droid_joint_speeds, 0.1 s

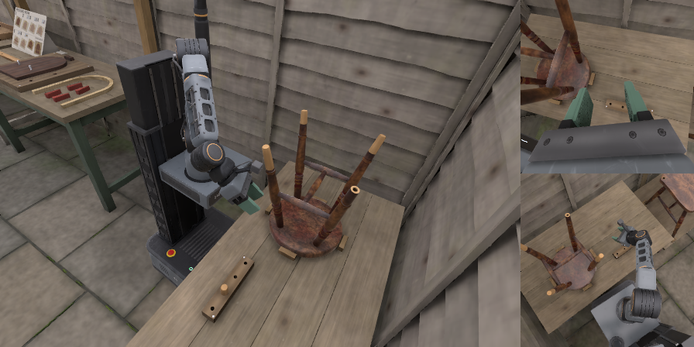R joints 39 -1 126 59 47 74, 438 -157 375, 67 26 -69, 43 -90 7, 52. Torso joints 409. Base. Camera 735 -606 944, -41 64 -65, 81 58 6

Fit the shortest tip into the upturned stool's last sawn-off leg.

[0.30, 0.40, 0.29, 0.90, -0.46, -0.84, 0.45, 0.000, 0.000, 0.000, 0.00]
